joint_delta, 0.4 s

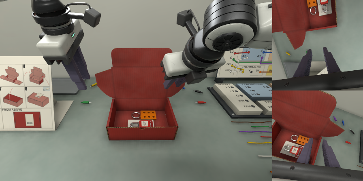R joints 115 39 -93 116 77 -82 67, 521 -123 210, 61 4 -80, 18 -98 9, 30. L joints 121 37 -96 95 104 -93 -32, 504 167 232, 26 0 -97, -97 0 -26, 36. Torso joints 360. Base. Head 0 36. Camera 157 0 445, 81 0 -59, 0 -100 0

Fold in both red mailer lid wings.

R534450556333636468077516 L472428504342493483416500 B500500500
